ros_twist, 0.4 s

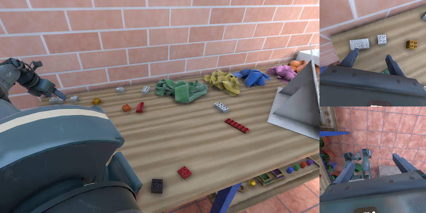R 330 -301 278, 0 0 -100, 0 -100 0, 110. L 60 885 64, 42 33 -84, 62 -78 1, 79. Base. Head 54 34. Camera 81 71 445, 49 67 -57, 81 -59 0

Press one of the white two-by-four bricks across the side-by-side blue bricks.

right_twist: {linear: {x: 0.000, y: 0.000, z: 0.000}, angular: {x: 0.00, y: 0.00, z: 0.00}}
right_gripper: {position: 0.110}
left_twist: {linear: {x: -0.019, y: 0.094, z: -0.004}, angular: {x: 0.28, y: -0.26, z: 0.61}}
left_gripper: {position: 0.079}
cmd_vel: {linear: {x: 0.000, y: 0.000}, angular: {z: 0.000}}
head: {pan: 0.00, tilt: 0.00}
